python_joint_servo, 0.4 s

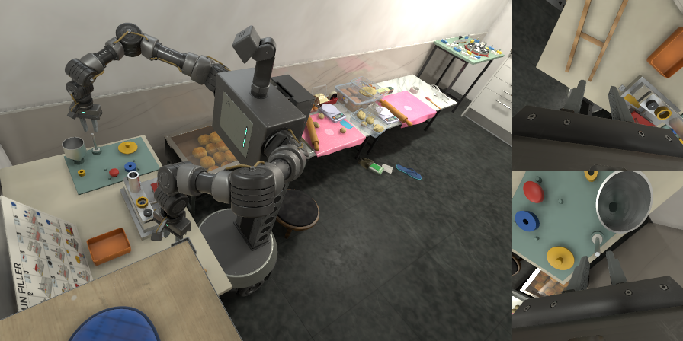R joints 110 42 -130 78 -68 20 64, 581 -444 150, 0 0 -100, 87 -49 0, 31. L joints 122 31 -127 115 -62 17 -166, 487 253 202, 0 0 -100, 43 -90 0, 41. Torso joints 734. Base. Camera 684 779 1118, -48 -52 -71, -83 53 17
right.servo_j([1.925, 0.732, -2.263, 1.361, -1.182, 0.344, 1.121])
right.gripper.move(0.031)
left.servo_j([2.130, 0.548, -2.222, 2.002, -1.075, 0.293, -2.899])
left.gripper.move(0.041)
torso.move(0.734)
base.move(0.000, 0.000, 0.000)

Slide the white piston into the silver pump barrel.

right.servo_j([1.916, 0.733, -2.263, 1.360, -1.176, 0.340, 1.121])
